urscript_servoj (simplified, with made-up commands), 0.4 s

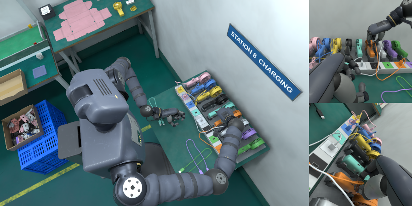R joints 66 10 -93 57 107 -40 -74, 589 63 94, 25 8 -97, -17 98 4, 0, tips 14 38 124, 17 55 125, 6 45 63, -10 43 56, -22 42 51. L joints 10 54 -80 128 -48 -60 142, 345 105 109, 39 -60 -70, -91 -39 -18, 11, tips 17 -28 107, 18 -66 108, 7 -44 74, -10 -40 66, -21 -39 60. Torso joints 815. Base. Camera 234 -307 1224, -1 47 -88, 96 -25 -14
right: servoj([1.1592, 0.1800, -1.6151, 0.9952, 1.8618, -0.7012, -1.3003])
right: rq_move(255)
right: set_thumb([0.014, 0.038, 0.124])
right: set_index([0.017, 0.055, 0.125])
right: set_middle([0.006, 0.045, 0.063])
right: set_ring([-0.010, 0.043, 0.056])
right: set_little([-0.022, 0.042, 0.051])
left: servoj([0.1831, 0.9461, -1.4050, 2.2324, -0.8391, -1.0511, 2.4853])
left: rq_move(225)
left: set_thumb([0.017, -0.028, 0.107])
left: set_index([0.018, -0.066, 0.108])
left: set_middle([0.007, -0.044, 0.074])
left: set_ring([-0.010, -0.040, 0.066])
left: set_little([-0.021, -0.039, 0.060])
set_torso([0.815])
set_base([0.000, 0.000, 0.0000])

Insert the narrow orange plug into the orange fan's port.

right: servoj([1.1753, 0.1981, -1.6724, 1.0547, 1.7777, -0.6050, -1.1184])
right: set_thumb([0.016, 0.047, 0.121])
right: set_index([0.018, 0.045, 0.122])
right: set_little([-0.021, 0.042, 0.051])
left: servoj([0.1850, 0.9458, -1.4042, 2.2320, -0.8351, -1.0501, 2.4841])
left: rq_move(227)
left: set_index([0.018, -0.065, 0.108])
left: set_ring([-0.010, -0.040, 0.065])
